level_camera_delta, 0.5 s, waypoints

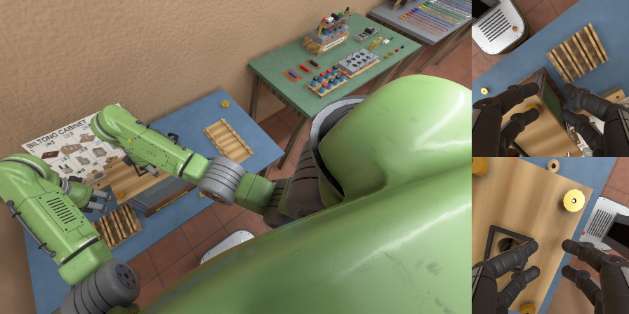R -303 620 291, 1 100 0, 83 -1 -56, 28, tips 19 -22 147, 18 22 146, -18 22 146, -18 -22 147. L -457 614 150, 0 100 0, -100 0 0, 28, tips 18 22 147, 18 -22 147, -18 -22 147, -18 22 147. Base. Camera 1676, 0 88 47, 100 0 0

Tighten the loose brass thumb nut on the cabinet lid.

R460495484500409500500t500500500i500499500m500500500r500500500 L451507429499500500499t500500500i500500500m500500500r500501500 B500500500
